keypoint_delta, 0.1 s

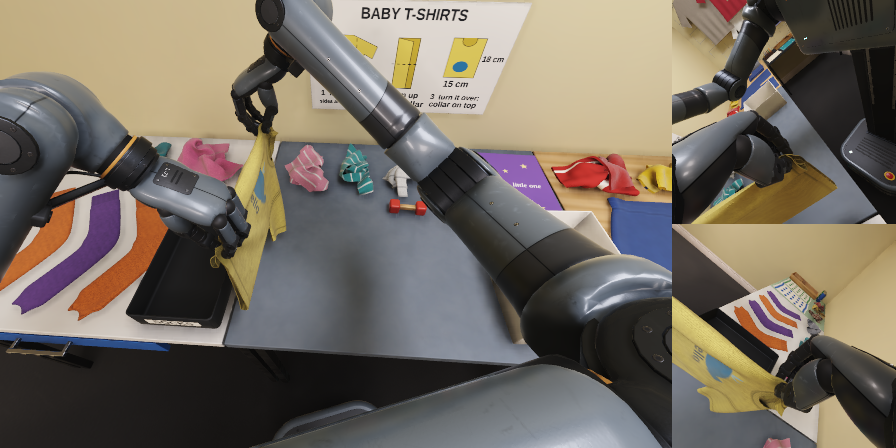R -150 347 514, 1 100 0, -100 1 5, 0, tips 17 41 122, 24 58 124, 6 57 124, -13 52 121. L -169 351 228, 0 100 0, -100 0 6, 0, tips 17 -44 121, 25 -59 124, 6 -58 124, -13 -54 121. Base. Head -14 53. Camera 663, 0 79 61, 100 0 0

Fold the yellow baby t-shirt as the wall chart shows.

R514507499500500500500500500t504526487i499483493m500491496r500501500 L514506499500500500500500500t504476488i499517493m500508496r500499500 B500500500
